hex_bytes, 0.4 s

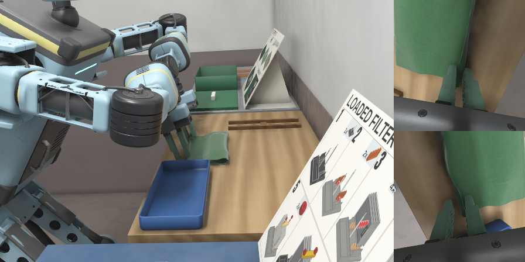R -61 389 1158, 30 95 -2, 95 -30 -10, 18. L -44 392 1353, 31 95 -4, -94 31 9, 11. Base. Camera 413, -2 27 96, 100 6 0

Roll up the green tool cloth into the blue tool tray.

8007DF7C68167FC800C0A7F681C7B9800800800C0A800800800
